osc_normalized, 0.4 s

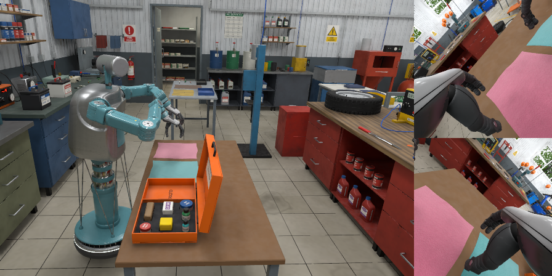R 485 -45 956, 2 0 -100, 100 -2 2, 70, tips 15 4 124, 21 89 126, 4 89 126. L 477 192 957, 1 0 -100, -98 19 -1, 70, tips 15 -4 125, 21 -90 125, 4 -89 125. Base. Camera 592 -1813 1580, 5 94 -34, 100 -5 3

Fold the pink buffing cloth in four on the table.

[0.000, 0.000, 0.000, 0.000, 0.000, 0.000, -0.47, 0.000, 0.000, 0.000, 0.000, 0.000, 0.000, 0.000, 0.000, 0.000, 0.063, 0.035, -0.004, -0.008, 0.005, 0.239, -0.47, 0.000, 0.000, 0.000, 0.000, 0.000, 0.000, 0.000, 0.000, 0.000, 0.000, 0.000, 0.000]
